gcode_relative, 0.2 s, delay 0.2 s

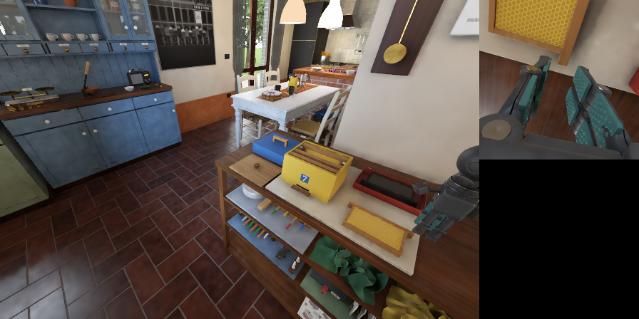R 639 -370 77, 0 1 -100, 91 -41 0, 32. Base. Camera 134 30 540, 78 29 -55, 35 -94 0

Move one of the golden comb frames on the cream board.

G91 G1 X0.5 Y-2.1 Z-15.0 A0.0 B0.0 C0.0 S32.3
